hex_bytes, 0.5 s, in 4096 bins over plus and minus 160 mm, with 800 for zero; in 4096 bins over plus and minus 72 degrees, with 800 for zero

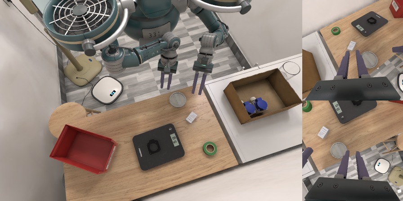R 29 710 370, -8 93 -35, -97 0 23, 20. L 176 711 337, -16 69 -71, -97 0 23, 20. Camera 838, -5 92 39, 100 6 0

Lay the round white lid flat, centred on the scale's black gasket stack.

74C8009DD800800800BED68D800964800800800C16
